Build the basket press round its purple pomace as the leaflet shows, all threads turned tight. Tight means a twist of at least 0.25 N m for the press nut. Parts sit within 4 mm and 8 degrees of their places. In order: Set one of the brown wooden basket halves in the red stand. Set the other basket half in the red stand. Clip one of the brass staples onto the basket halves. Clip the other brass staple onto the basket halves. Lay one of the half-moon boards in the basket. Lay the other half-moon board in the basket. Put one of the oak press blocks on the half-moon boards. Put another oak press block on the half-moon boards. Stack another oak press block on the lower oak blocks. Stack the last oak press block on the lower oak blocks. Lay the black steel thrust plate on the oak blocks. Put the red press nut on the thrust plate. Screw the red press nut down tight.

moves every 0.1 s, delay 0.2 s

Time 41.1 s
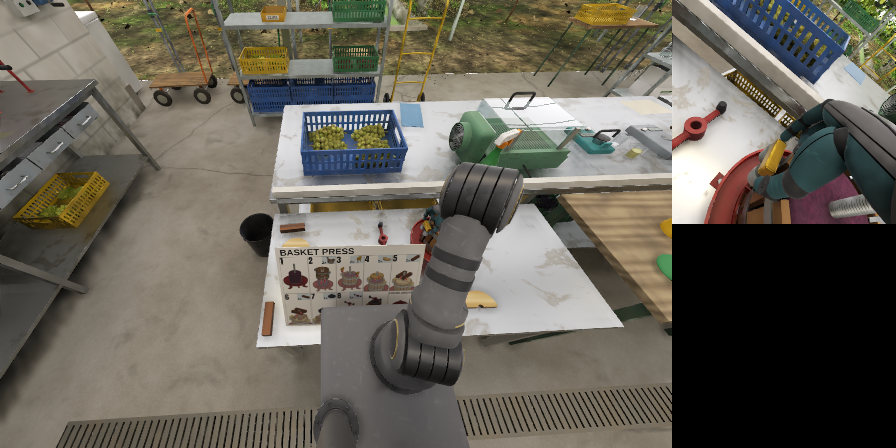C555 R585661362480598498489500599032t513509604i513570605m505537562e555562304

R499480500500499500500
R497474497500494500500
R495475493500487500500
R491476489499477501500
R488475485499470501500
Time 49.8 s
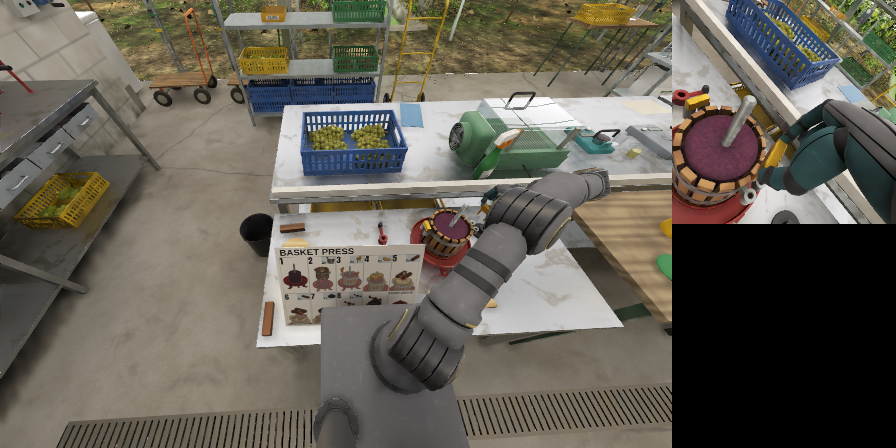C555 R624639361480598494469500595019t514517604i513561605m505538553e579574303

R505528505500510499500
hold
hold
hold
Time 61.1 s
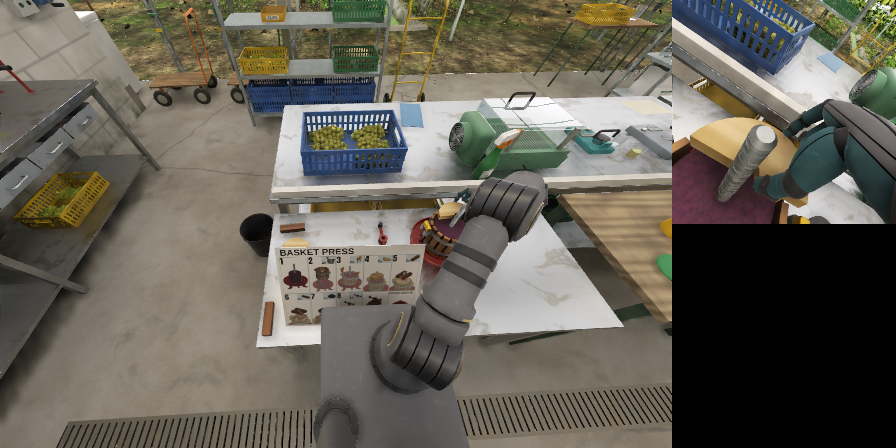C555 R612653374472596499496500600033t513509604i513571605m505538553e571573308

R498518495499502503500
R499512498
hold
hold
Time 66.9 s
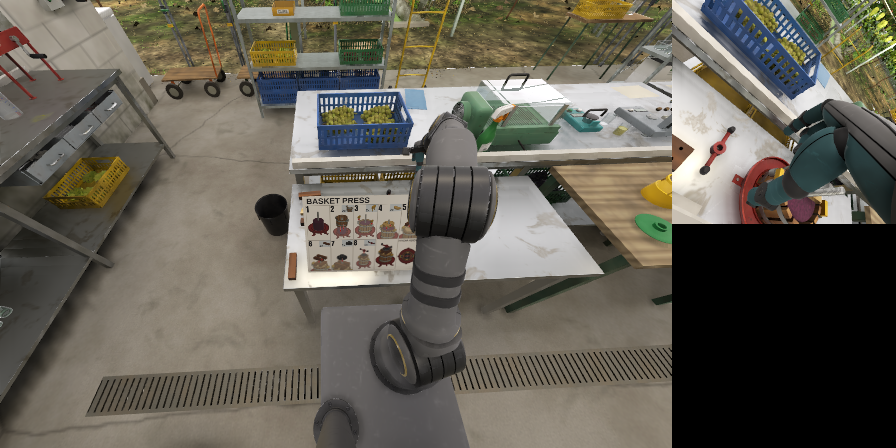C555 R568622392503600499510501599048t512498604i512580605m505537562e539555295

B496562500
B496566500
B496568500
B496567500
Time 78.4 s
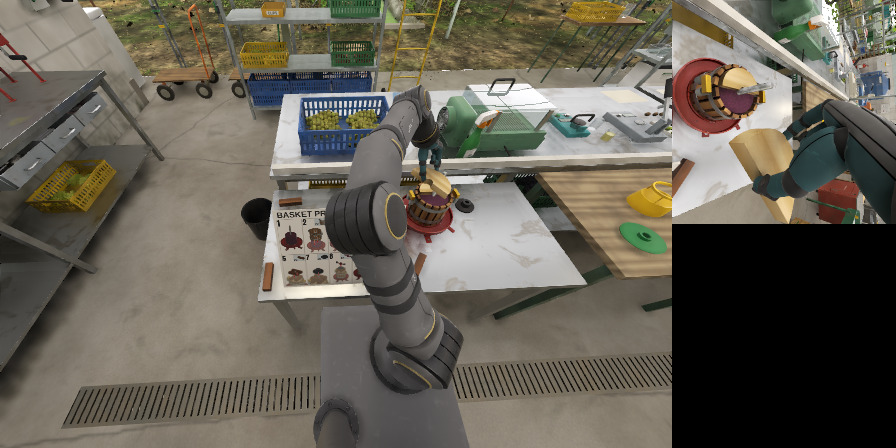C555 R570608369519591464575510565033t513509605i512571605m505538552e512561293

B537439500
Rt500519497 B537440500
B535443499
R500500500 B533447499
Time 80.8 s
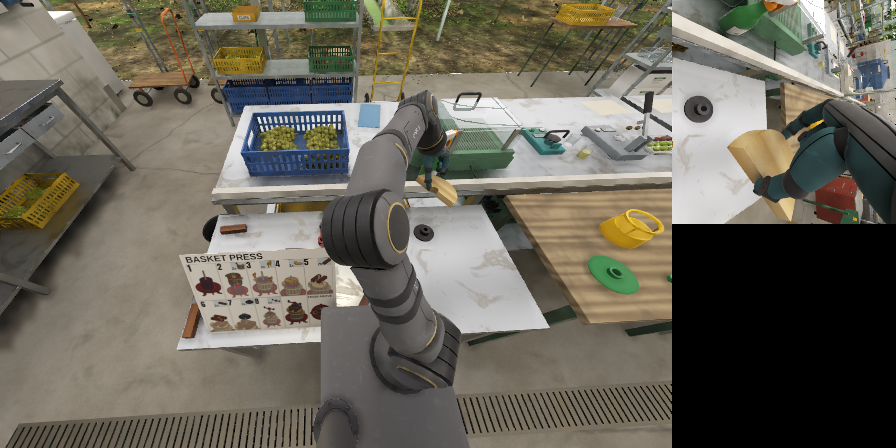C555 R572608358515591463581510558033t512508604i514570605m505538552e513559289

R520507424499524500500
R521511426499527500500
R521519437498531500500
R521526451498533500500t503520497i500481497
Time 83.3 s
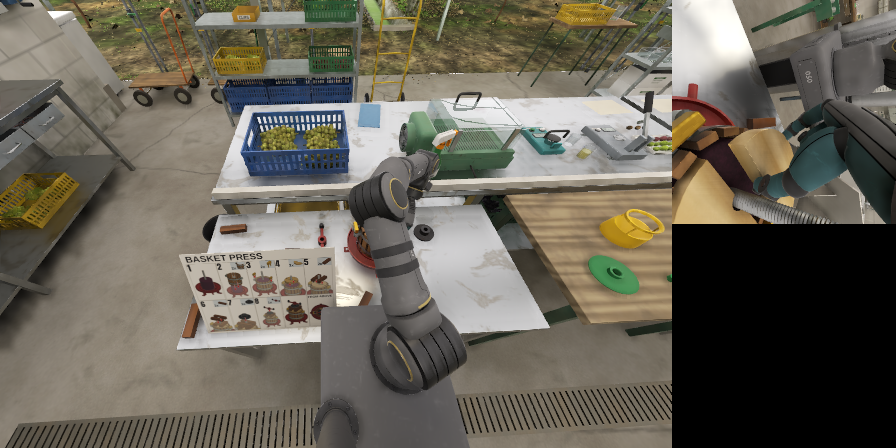C555 R550652353456590504505507400033t513509605i513571605m505538552e524580318

hold
R501500501
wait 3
R497505502505500501500
R495512504509499501500
R495516505509499501500
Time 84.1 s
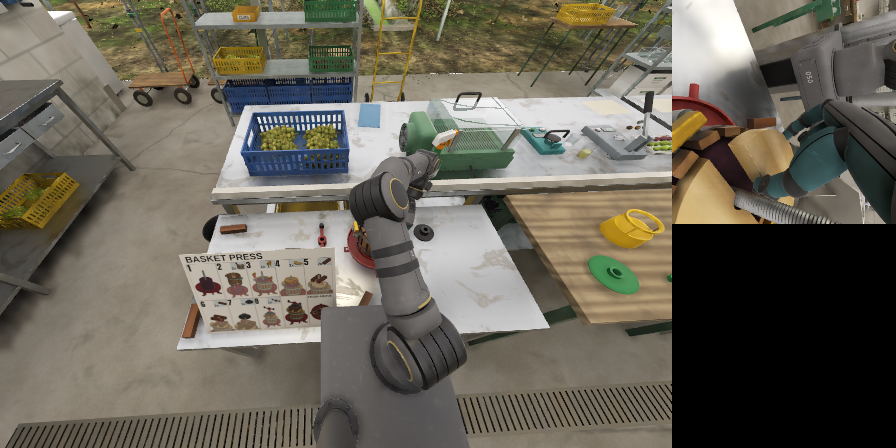C555 R551652353456590504506507400033t513509605i513571605m505538552e524580318

R497516504
R499511502
R500506501501500500500
hold
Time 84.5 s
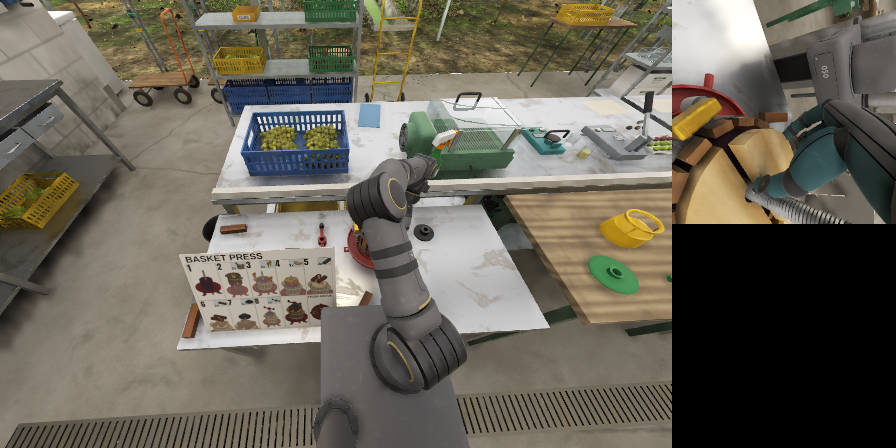C555 R549656355455589511506516401033t513509605i513571605m505538552e523579317

hold
hold
Rt501510499i501490499
Rt499500500i500499500
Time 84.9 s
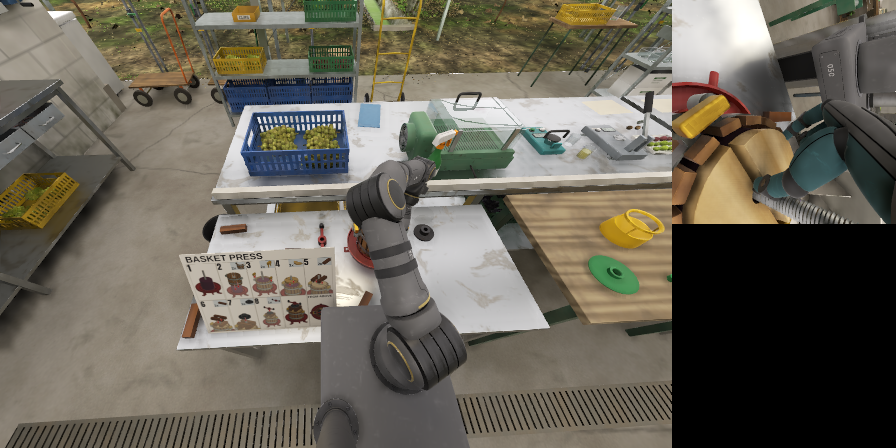C555 R549658355455588512506517402033t513509605i513571605m505538552e522580318

Rt500499500i500501500
Rt500498500i500501500
Rt500498500i500502500
Rt500498500i500503500
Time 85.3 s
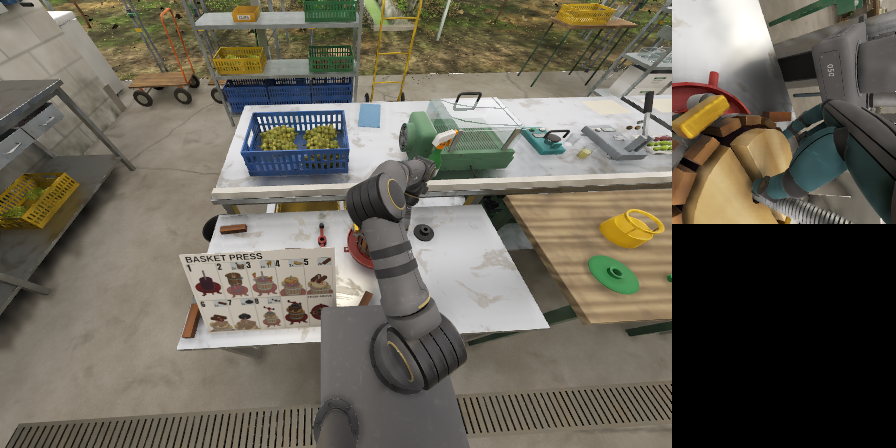C555 R549658355455588512506517402036t513507605i513573605m505538552e522580318

Rt500495500i500504500m500499504
Rt500496500m500498506
Rm500498506
Rm500500505
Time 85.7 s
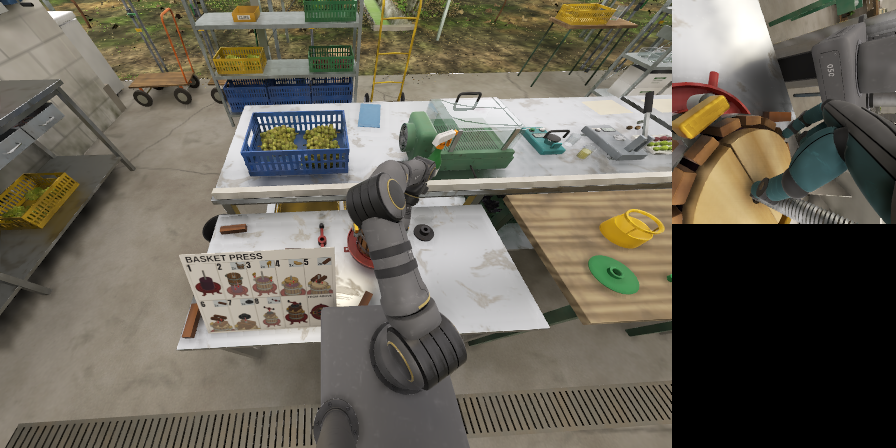C555 R549658355455588512506517402041t513503605i513576605m505537554e522580318

Rm500501504
Rm500501503
hold
Rm500500501
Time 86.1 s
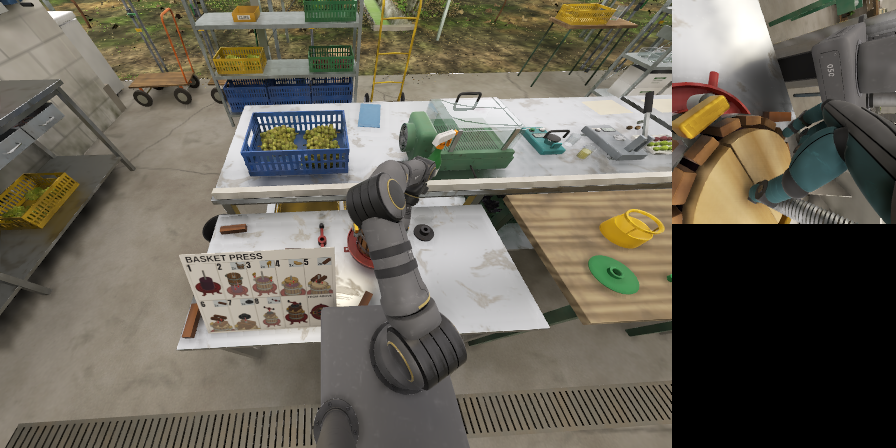C555 R549658355455588512506517402043t513501605i513577605m505536561e522580318

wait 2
R506488499
R512474497500499500500
R517457495500496500500
R518447495500492499500
R512447496500485497500
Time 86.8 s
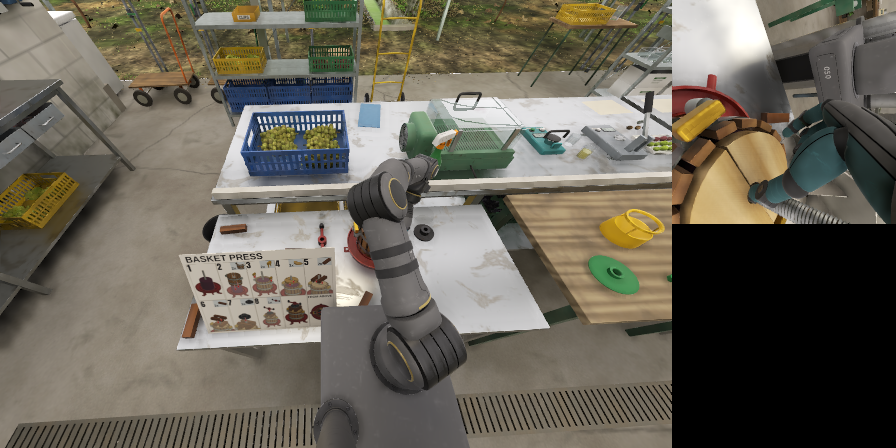C555 R550654355455588512507517402043t513501605i513577605m505537562e523578317

R504453498500479496500e494485486
R494464500501472495500e487488485
R486473501501468495500e482490483
R480480502503465494500
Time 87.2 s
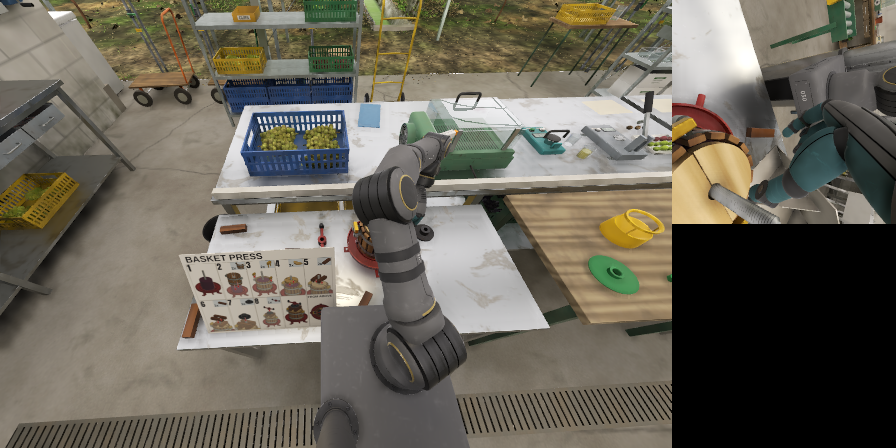C555 R555637353456590506522517404043t513501605i513577605m505537562e524571312

R475485502503464494500
R470486503504464494500
R466486502505465494500
R461485502507466494500
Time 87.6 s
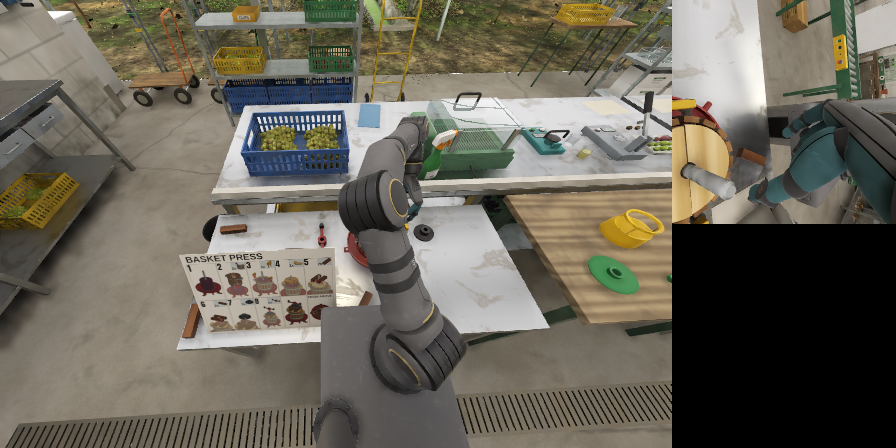C555 R549629353463592492559517421043t513501605i513577605m505537562e518567305

R458485501508466495500
R455484501509467496500
R454484500509468497500
R459486500508473497500
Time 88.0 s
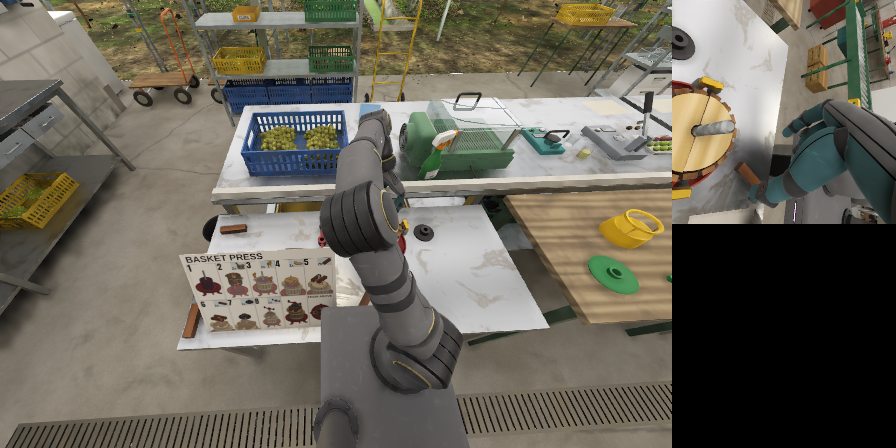C555 R536624353475596486587516453043t513501605i513577605m505537562e512562294

R466489500507479498500
R480493500504487499500
R491497500
hold
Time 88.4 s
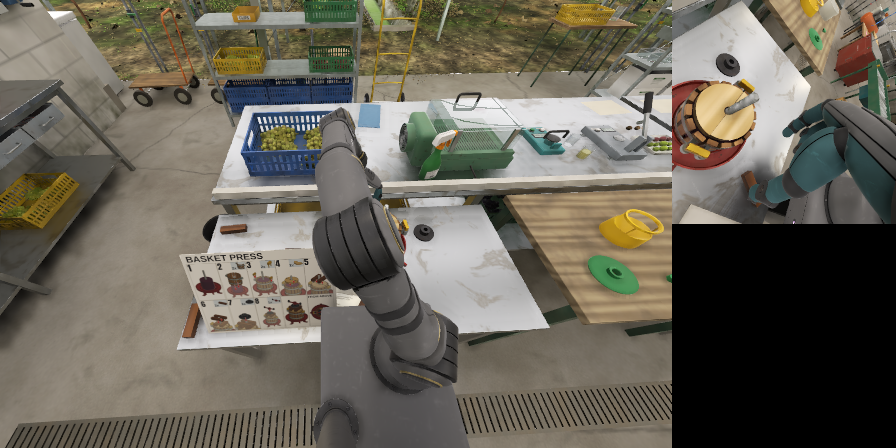C555 R522619354484598488598515487043t513501605i513577605m505537562e511558283

hold
hold
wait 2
R502500501
hold
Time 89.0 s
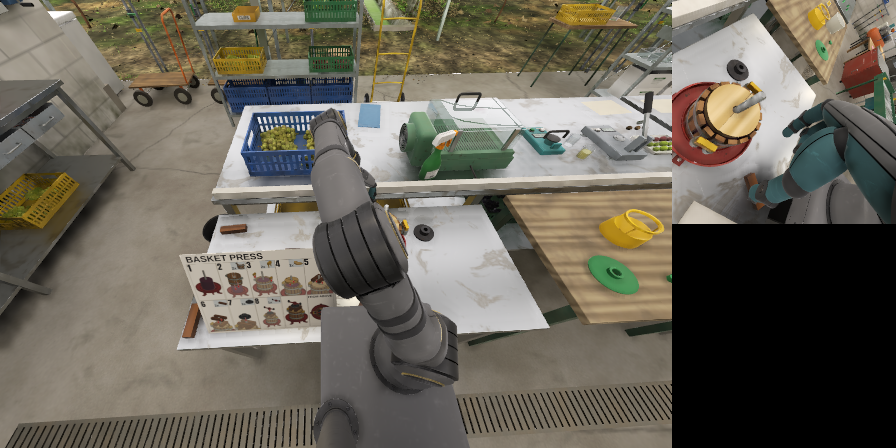C555 R519619354484598489599515493043t513501605i513577605m505537562e511557281

hold
hold
B500501500
B499507500
B497518501
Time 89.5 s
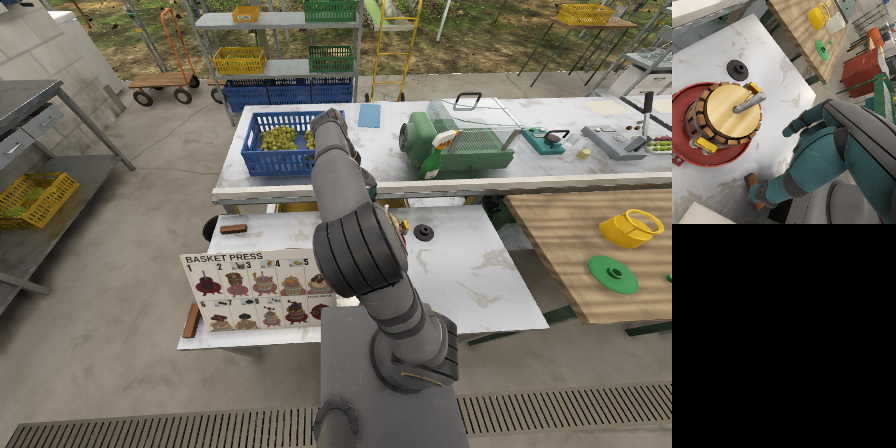C555 R520619354484598489599515493043t513501605i513577605m505537562e511557281

B495531501
B494543502
B492553502
B491560502
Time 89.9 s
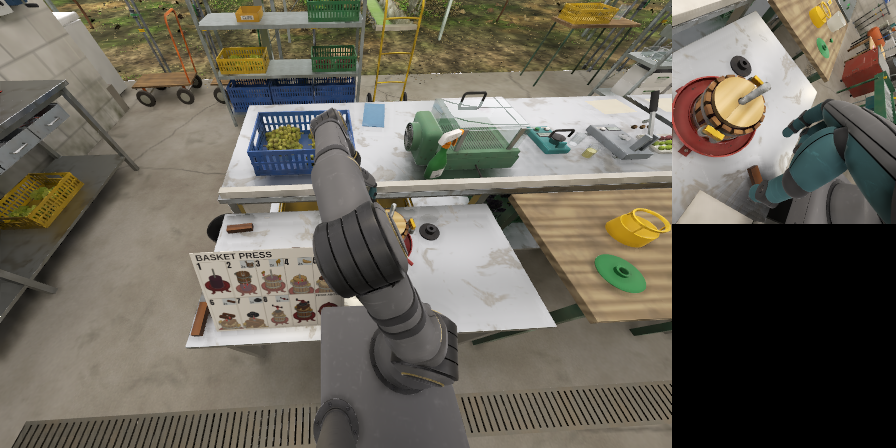C555 R519619354484598489599515493043t513501605i513577605m505537562e512557282

B490565502
B490566503
B490564503
B491560503
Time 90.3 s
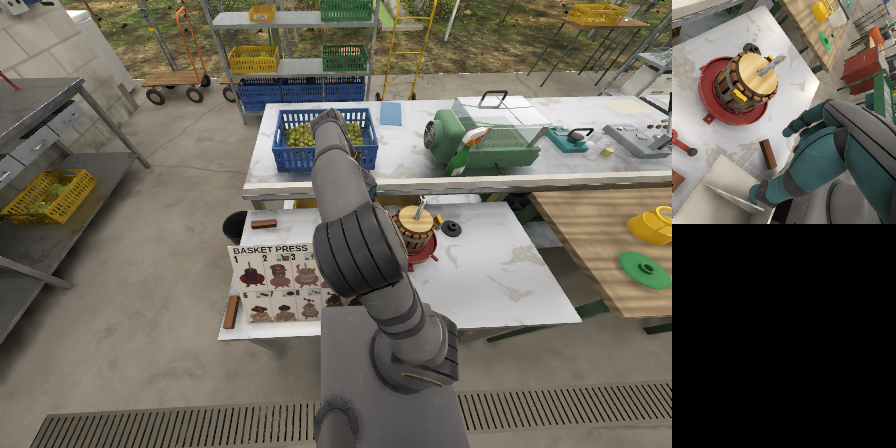C555 R520619354484598489599515493043t513501605i513577605m505537562e514557282

B492553502
B493544501
B495532501
B497519501
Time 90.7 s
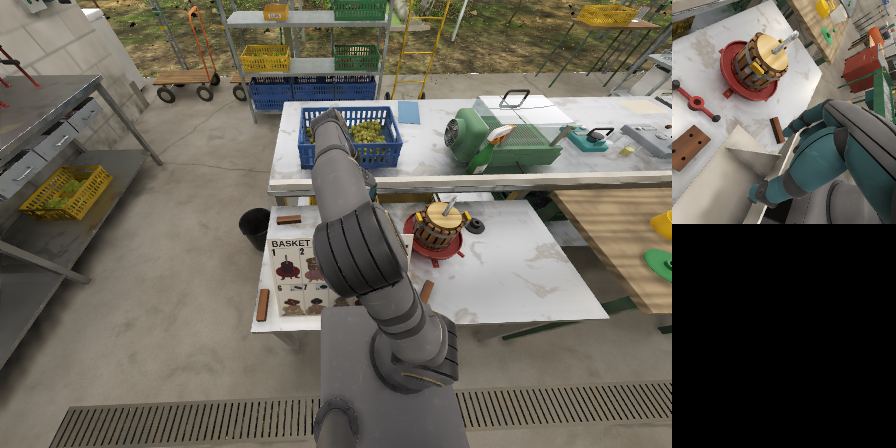C555 R520619354485598489599515493043t513501605i513577605m505537562e514557282

hold
hold
hold
hold
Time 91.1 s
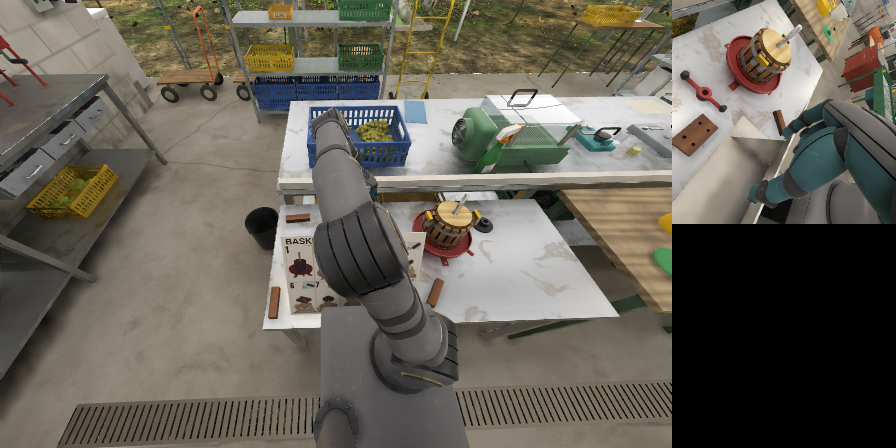C555 R520619354484598489599515493043t513501605i513577605m505537562e512557281

hold
hold
hold
Ri500501500
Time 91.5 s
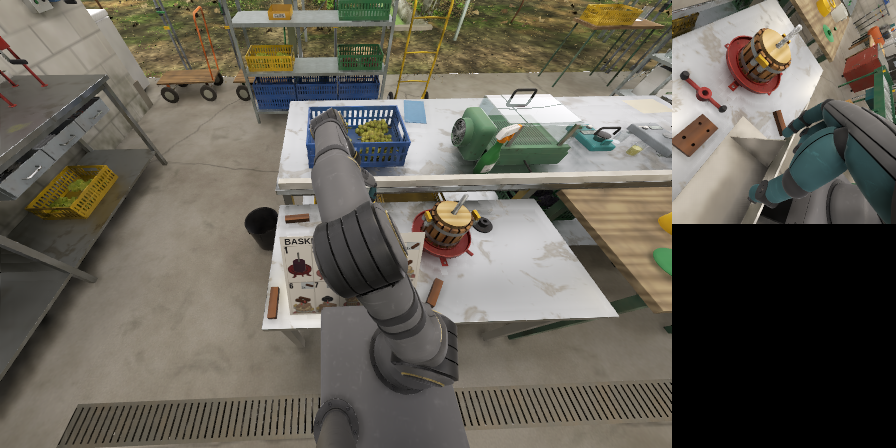C555 R520619354484598489599515493043t513501605i513577605m505537562e511557281

Rt500498500i501503500m499500507
Rt500494500i503507500m499508525
Rt500490499i504510499m498531539
Rt500491498i504509499m499550534
Rm499546518
Rt500497499m500525503
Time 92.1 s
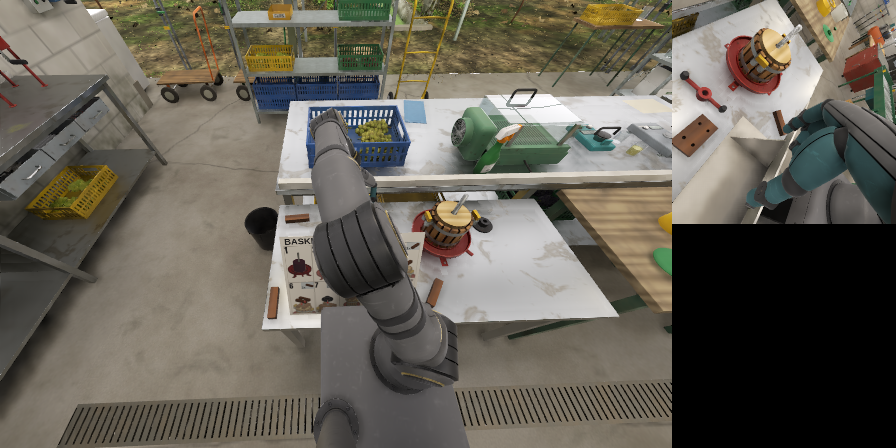C555 R520619354484598489599515493056t513495605i515584605m504544587e511557281

Rm500510500
hold
Rt500503501i500499500m500498500
R496506506501495500500t500512501i500494501m500491500
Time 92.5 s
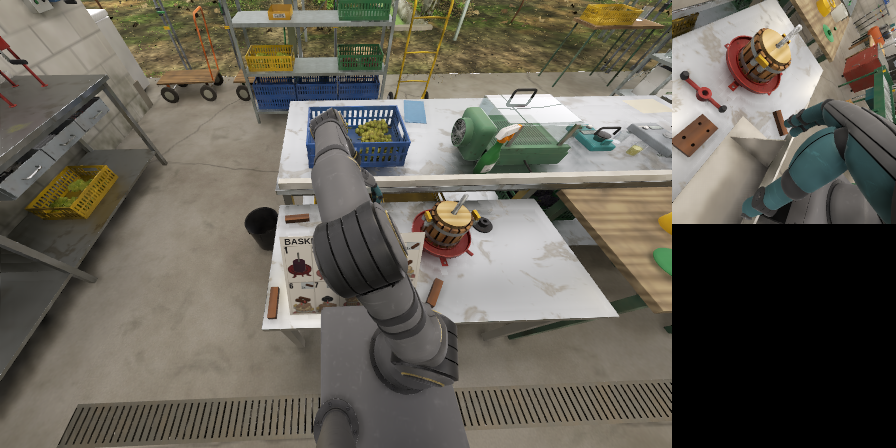C555 R520619354484598489599515493081t513490603i518589604m504587605e511557281

R490516513502489500500t500517501i500489501m500489500
R480529524504480500500i500486501m500488500
R473540532506473500500t500511500i500488500m500488500
R467547538508467501500i500490500m500490500
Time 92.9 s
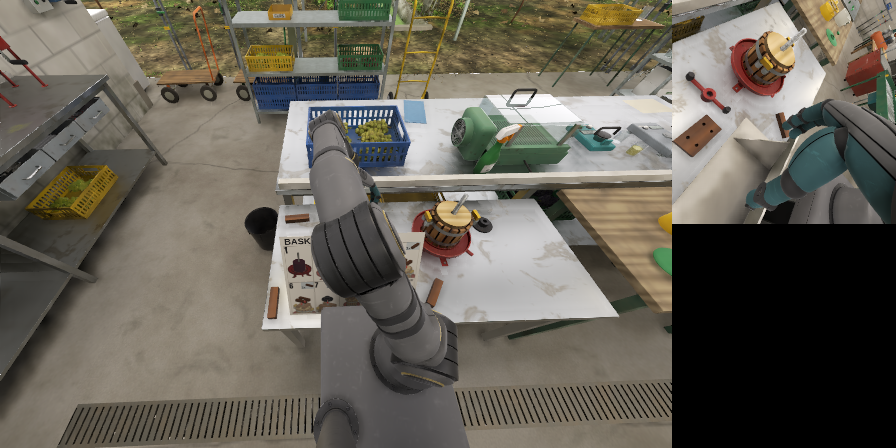C555 R518621355485598489599515498070t513500604i517583605m504581605e510558282

R464550540508465502500i500496500m500495500
R461550540508464503500i501500500m500500499
R458549539507464504500t500507500i500497500m500499500
R455549538507463505500t500501500i500498500m500498500
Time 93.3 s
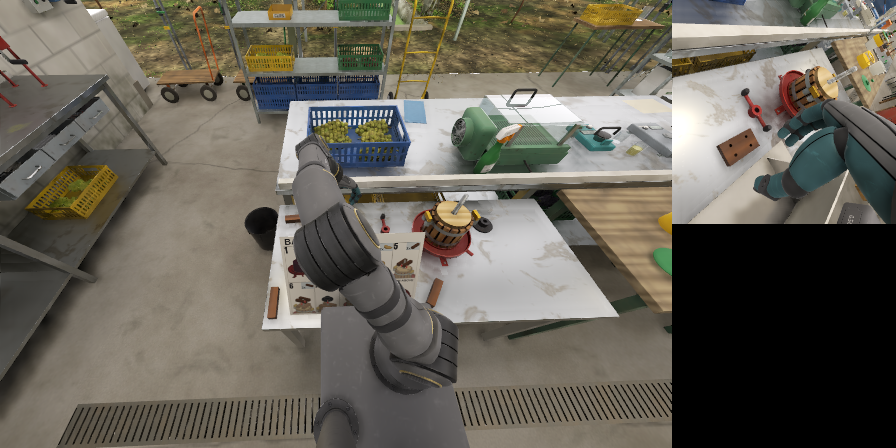C555 R508636367488599491593514533047t513510604i517570605m504569605e504564286

R454548536506463506500t500506500i500495500m500497500
R455547534505463506500t500497500i500499500m500499500
R458546533505463507500
R463546531504463507500
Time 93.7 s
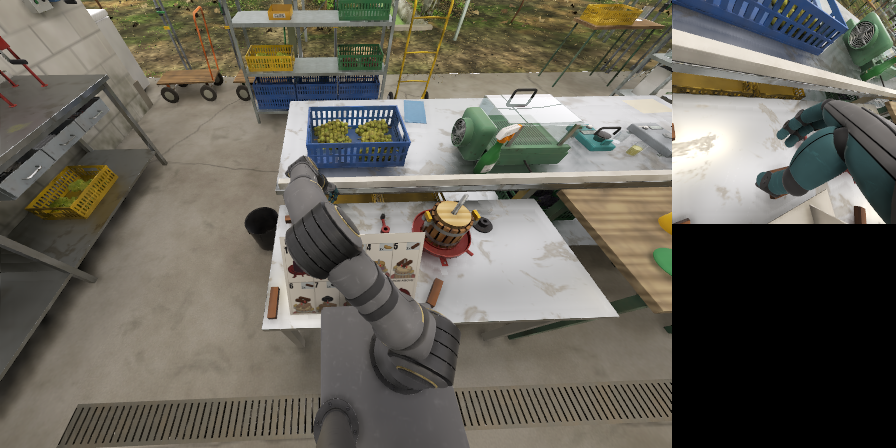C555 R493653381487599493569514571042t513513605i518567606m504568605e500572294

R467546528504463508500
R470546526503464508500
R472546524502465508500
R477542522502469507500
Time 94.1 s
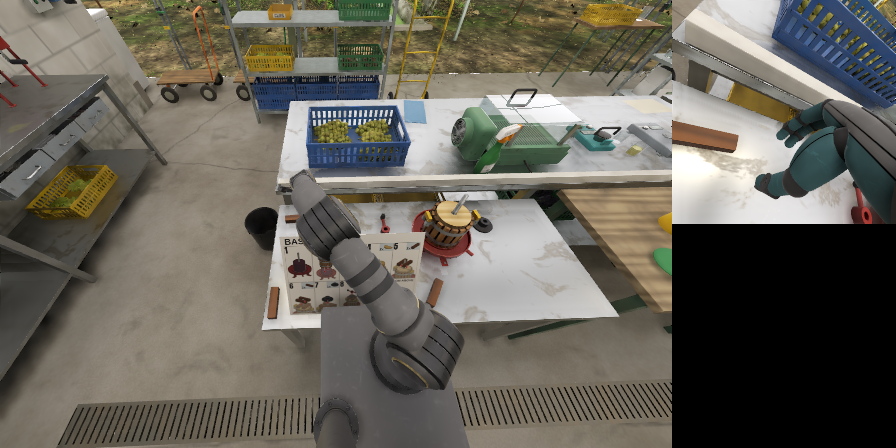C555 R479670391484598490531515594044t513511604i518567606m504568605e502581305

R483536518501475506500
R490523512501483505500
R496512506
hold
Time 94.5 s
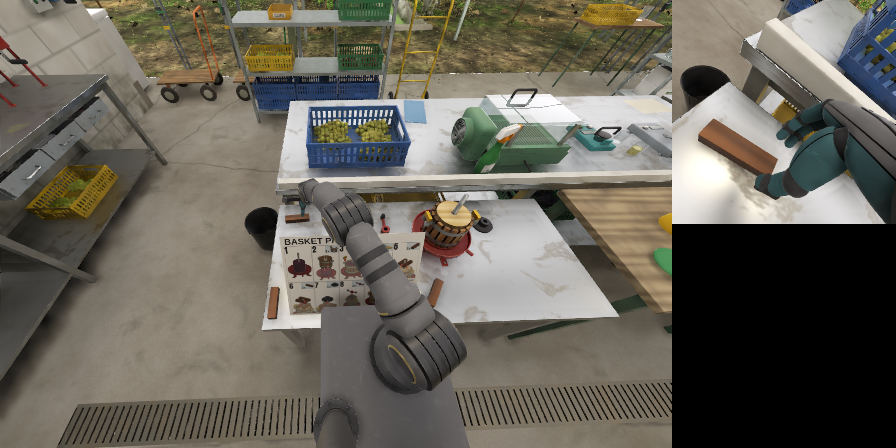C555 R470685398481597485493514599044t513511604i518567606m504568605e511595319

hold
hold
R501512500
R501524500
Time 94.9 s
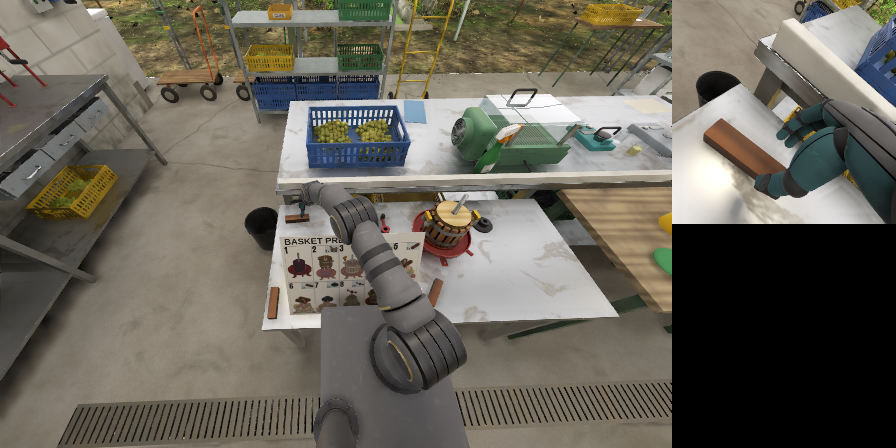C555 R468688400480597484485514598044t513511604i518567606m504568605e514599322

R501532500
R501528501
R501518500
hold
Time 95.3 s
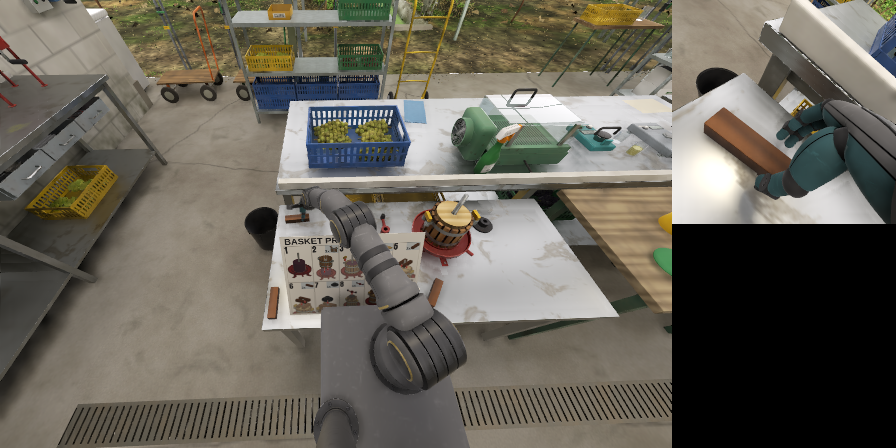C555 R469696400480597483485514598044t513511604i518567606m504568605e514604322

hold
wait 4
R501498500
hold
hold
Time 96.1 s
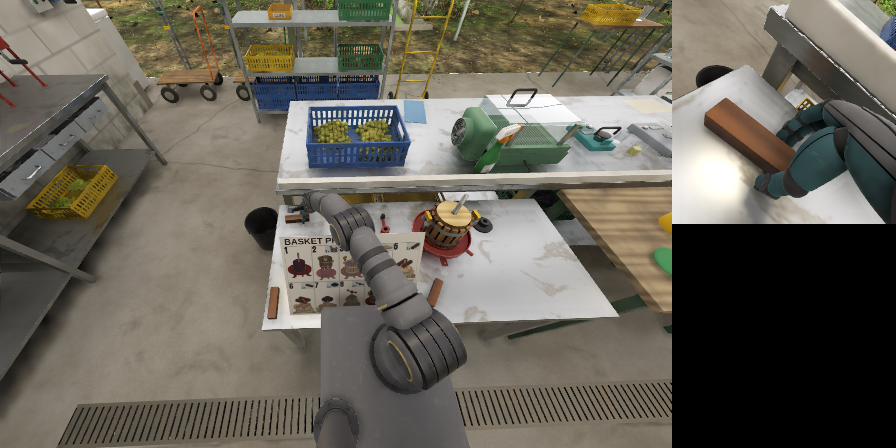C555 R469699400480597484485514598044t513511604i518567606m504568605e514608323

hold
Rt500503500i500497500m500497500
Rt500505500i500495500m500495500
Ri500495500
Rt500505500i500494500m500495500
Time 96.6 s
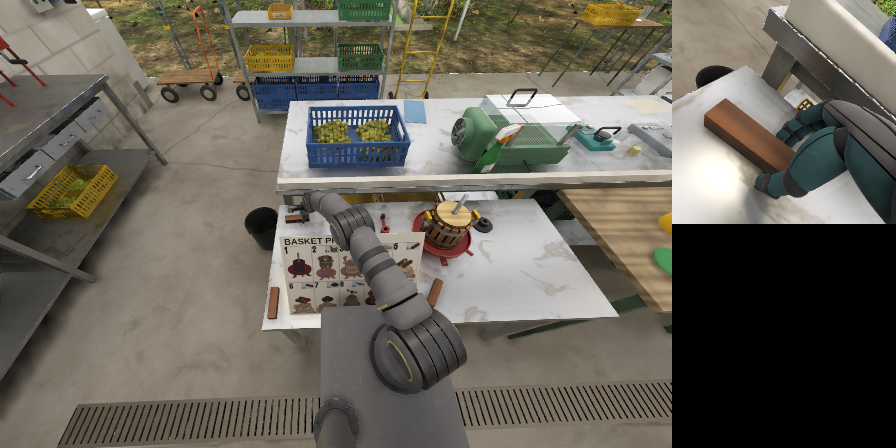C555 R469699400480597484485513598041t513512604i518566606m504566605e514608323

Rt500504500i500494500m500495500
Rt500504500i500494500m500495500
Rt500504500i500494500m500495500
Rt500504500m500495500
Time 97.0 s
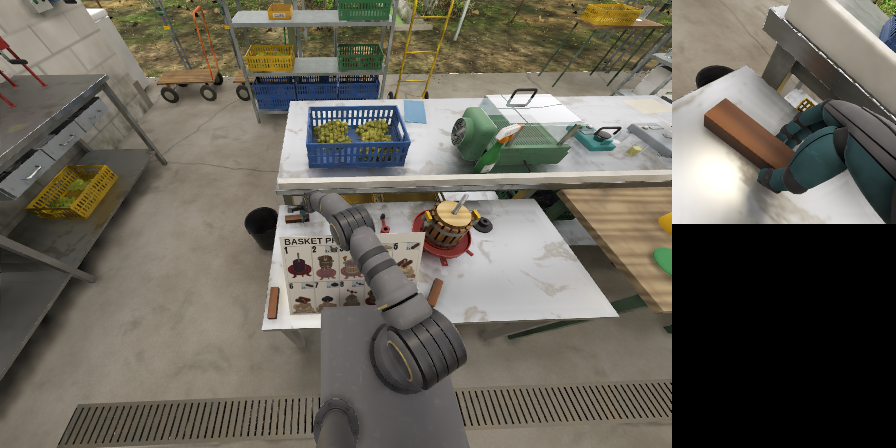C555 R469699400480597484485513598029t513517605i518559606m504560605e514608323

Rt500499500i500499500m500495500
Rt500504499i500496499m500499500
Rt501514497i500491497m500498499
Rt502522494i499486496m500496498
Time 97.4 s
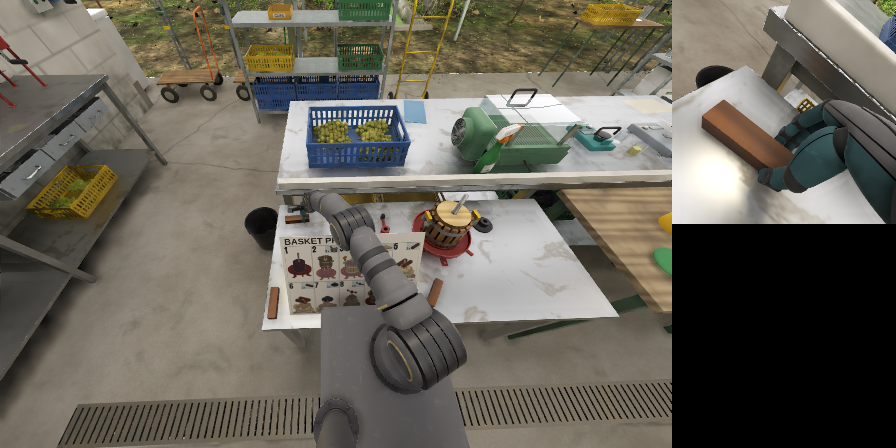C555 R469699400480597484485513598026t513517605i518556606m504555606e514608323

R500497500t502524493i499485495m500494497
R501485500i499484495m500493497
R503469499
R511450498
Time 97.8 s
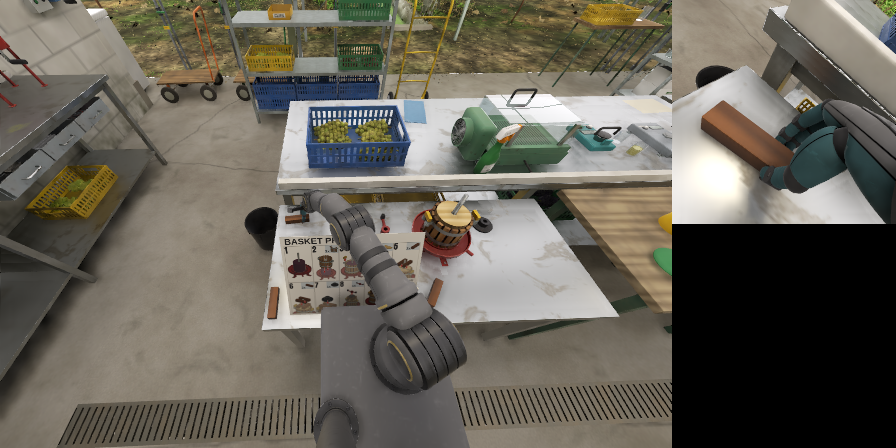C555 R468698400480597484485514598023t512520604i518555606m504556605e514608323

R522438496
R537436493499501499500
R549440490
R560449487498501499500
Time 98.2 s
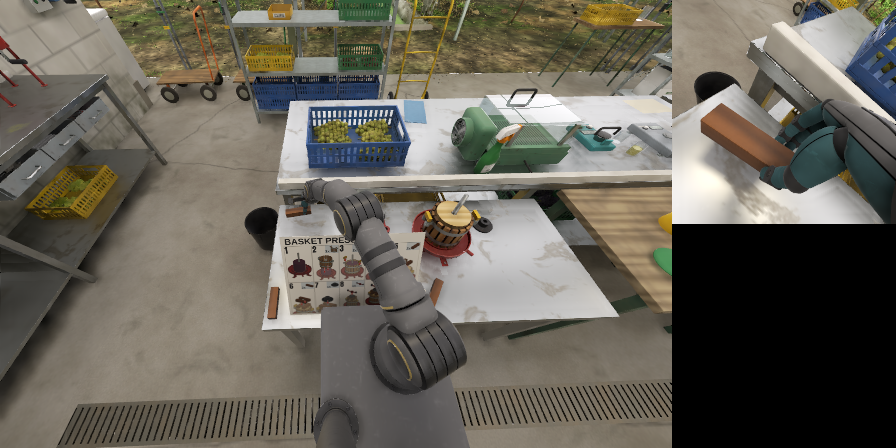C555 R473682399480597484486513598023t512520604i518555606m504556605e516594321

R566456485498502500500
R570462482498505500500
R572467480499510500500
R573471477499515499500
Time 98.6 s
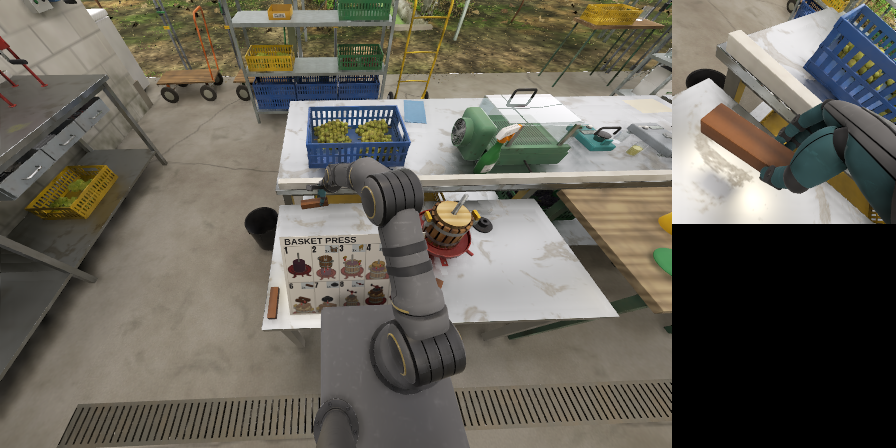C555 R493665394480597483488515598023t512520604i518555606m504556605e528575316

R574475474499520500500
R574478471498525500500
R574481469499528500500
R573483467499532500500
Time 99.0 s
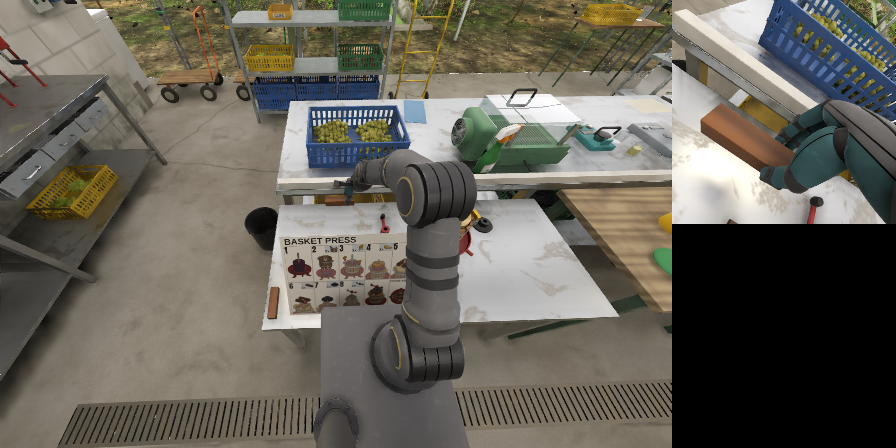C555 R518655386477597487506515599023t512520604i518555606m504556605e539561305

R573485465499535500500
R573487464499538500500
R574489465499539500500
R574490467500540500500
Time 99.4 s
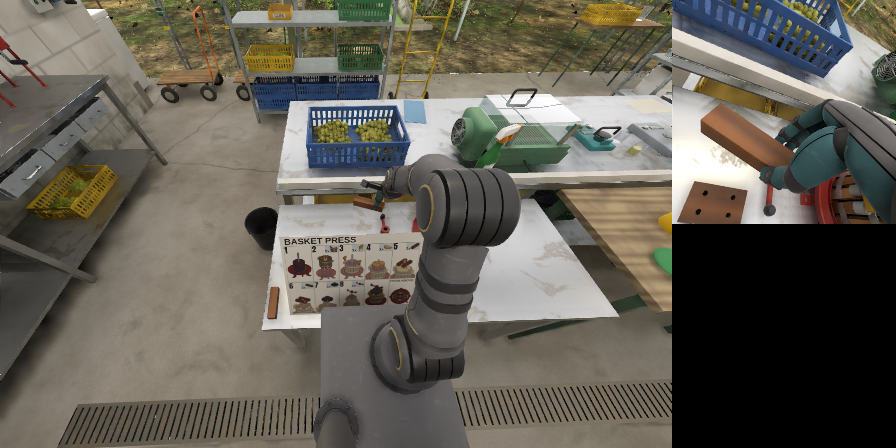C555 R542649375474596495542516589023t512520604i518555606m504556605e541553292

R575492470500540500500
R575494476500540499500
R576497483500540499500
R573502495500538498500
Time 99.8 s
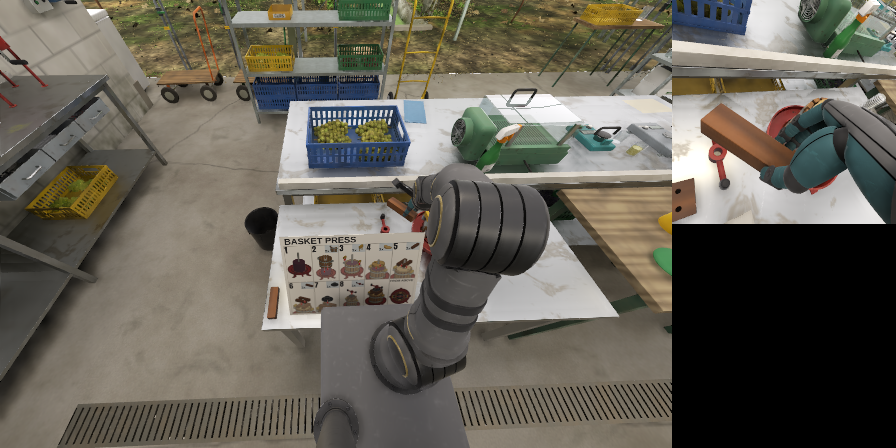C555 R567646364473596508578517560023t512520604i518555606m504556605e541550284

R568507507500534498500
R558510515500528497500
R546511516500522498500
R529508511500514498500
